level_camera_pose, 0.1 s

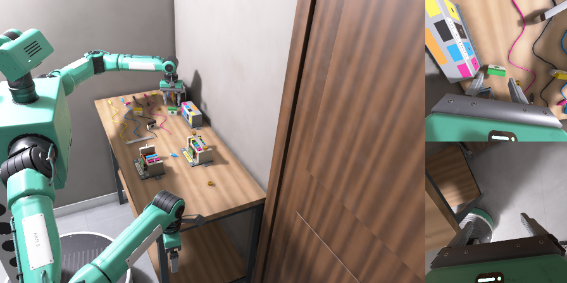R -103 929 716, 0 100 0, 26 0 -97, 110. L -184 889 1635, 1 100 1, -100 1 3, 58. Base. Camera 961, 2 57 82, 100 -3 0
R474732429500600500526500403110 L454722659501600501400501503058 B500500500

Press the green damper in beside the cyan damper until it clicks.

L454722658501600501400500503058
